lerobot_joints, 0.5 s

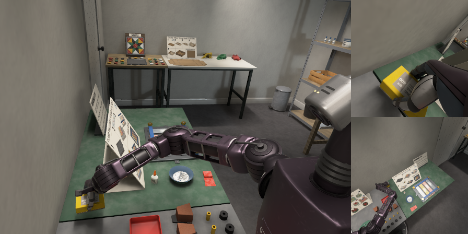R joints 63 57 -76 88 37 -81 111, 555 -379 98, 17 6 -98, 34 -94 1, 53, tips 20 11 105, 17 78 107, 2 75 105, -11 73 102, -23 73 92. Torso joints 692. Base. Camera 423 257 765, -21 -86 -46, -98 20 7
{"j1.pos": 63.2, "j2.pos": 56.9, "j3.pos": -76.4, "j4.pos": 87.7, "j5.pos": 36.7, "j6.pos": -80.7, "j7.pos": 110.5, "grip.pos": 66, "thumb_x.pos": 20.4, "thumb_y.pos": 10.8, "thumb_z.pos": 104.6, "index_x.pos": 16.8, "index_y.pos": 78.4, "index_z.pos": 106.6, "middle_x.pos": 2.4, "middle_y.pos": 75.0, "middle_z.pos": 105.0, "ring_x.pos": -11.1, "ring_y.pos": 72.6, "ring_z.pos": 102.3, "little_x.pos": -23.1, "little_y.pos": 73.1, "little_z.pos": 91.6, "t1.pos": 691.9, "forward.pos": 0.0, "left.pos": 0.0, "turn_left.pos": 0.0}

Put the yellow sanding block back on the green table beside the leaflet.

{"j1.pos": 68.5, "j2.pos": 48.7, "j3.pos": -85.7, "j4.pos": 66.3, "j5.pos": 42.3, "j6.pos": -80.6, "j7.pos": 120.7, "grip.pos": 48, "thumb_x.pos": 18.2, "thumb_y.pos": 47.8, "thumb_z.pos": 92.6, "index_x.pos": 17.3, "index_y.pos": 61.5, "index_z.pos": 107.3, "middle_x.pos": 3.4, "middle_y.pos": 59.5, "middle_z.pos": 102.9, "ring_x.pos": -10.5, "ring_y.pos": 68.3, "ring_z.pos": 101.5, "little_x.pos": -23.3, "little_y.pos": 72.8, "little_z.pos": 91.6, "t1.pos": 691.9, "forward.pos": -0.2, "left.pos": -0.1, "turn_left.pos": 0.0}
